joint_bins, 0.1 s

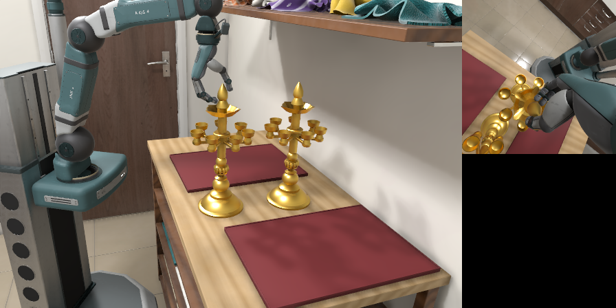R joints -3 7 74 99 161, 521 20 365, 56 22 -80, -74 -30 -60, 37, tips 15 20 124, 21 72 125, 4 72 125. Torso joints 472. Base. Camera 743 -1002 619, -17 91 -39, 98 19 3

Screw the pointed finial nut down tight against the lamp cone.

129 128 127 128 113 101 128 128 128 128 129 128 128 128 128 128 128 128 128
